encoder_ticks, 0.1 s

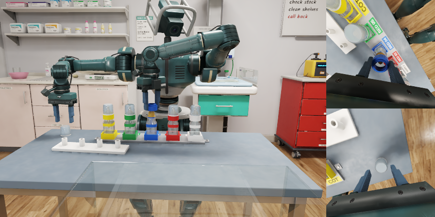R joints 102 97 -106 119 -93 87 -150, 319 -444 72, 0 0 -100, -13 -99 0, 56. L joints 113 5 -103 99 -68 77 129, 361 -54 148, -1 1 -100, -64 77 1, 44. Torso joints 348. Base. Camera 1306 36 354, -97 -4 -22, -5 100 1
3213,3152,844,3401,988,3043,336,56,3334,2106,872,3177,1274,2920,3511,44,348,0,0,2048

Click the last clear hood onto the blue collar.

3213,3151,845,3402,988,3044,337,56,3325,2100,863,3176,1264,2909,3515,34,348,0,0,2048
